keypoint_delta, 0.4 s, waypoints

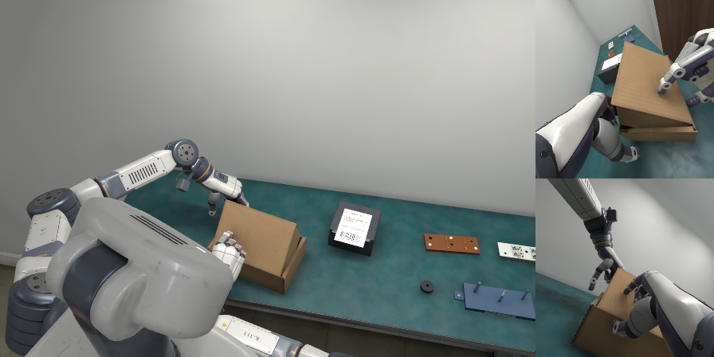R -127 932 703, 10 59 80, 27 -79 55, 36, tips 15 12 125, 15 82 125, 7 44 69, -10 41 61, -21 40 55. L -125 939 820, 4 99 -15, -100 4 2, 47, tips 15 -4 125, 15 -89 125, 7 -43 74, -10 -40 66, -21 -39 59. Camera 1028, -2 70 71, 100 3 0

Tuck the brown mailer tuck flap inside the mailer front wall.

R515486532474539442488555471t500496500i500505500m500500506r500500503l500500502 L501500500506501503497500503t499499500i501501501m500500500r500500500l500500500
